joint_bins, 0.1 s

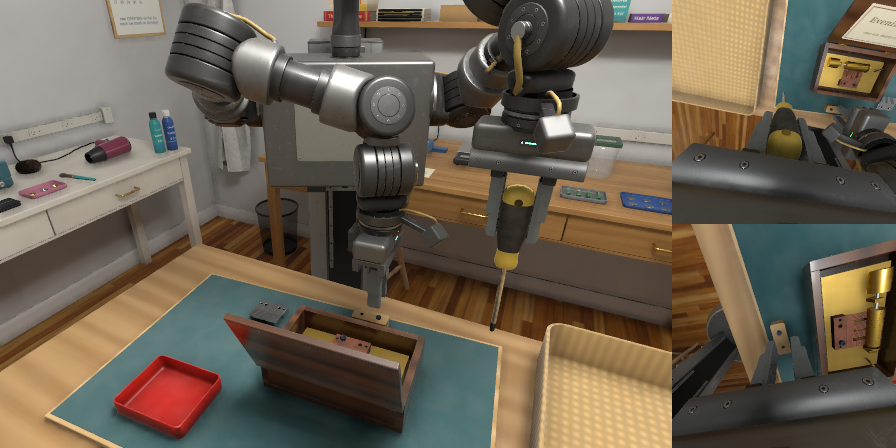R joints 111 -8 -108 90 -69 21 120, 474 48 84, 1 0 -100, 93 -36 1, 20. L joints 134 11 -131 80 -70 47 125, 578 190 260, 0 1 -100, -44 -90 -1, 33. Torso joints 681. Camera 1002 -7 488, -88 -2 -47, -1 100 -1

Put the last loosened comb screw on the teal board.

130 132 119 120 132 133 116 46 128 128 128 128 128 128 128 1 129
